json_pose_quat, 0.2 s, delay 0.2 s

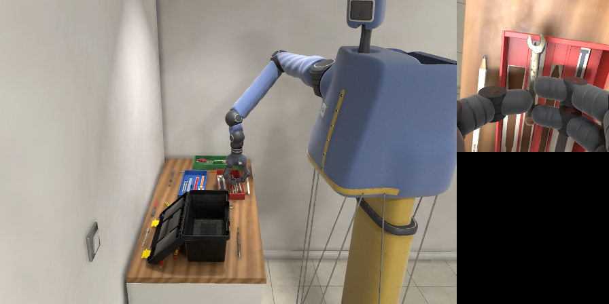R 386 -577 73, 0 1 -100, 100 1 0, 0, tips 0 -12 158, 15 10 160, -15 10 160. Base. Camera 718 1294 1061, -14 -91 -39, -99 15 1
{"arm": {"position": [0.386, -0.577, 0.073], "rotation": [0.001, -0.704, -0.710, -0.004], "gripper": 0.000, "thumb": [0.000, -0.012, 0.158], "index": [0.015, 0.010, 0.160], "middle": [-0.015, 0.010, 0.160]}, "base": [0.000, 0.000, 0.000]}

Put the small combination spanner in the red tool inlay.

{"arm": {"position": [0.388, -0.584, 0.073], "rotation": [-0.001, -0.725, -0.689, -0.001], "thumb": [0.000, -0.009, 0.156], "index": [0.015, 0.007, 0.158], "middle": [-0.015, 0.007, 0.158]}}
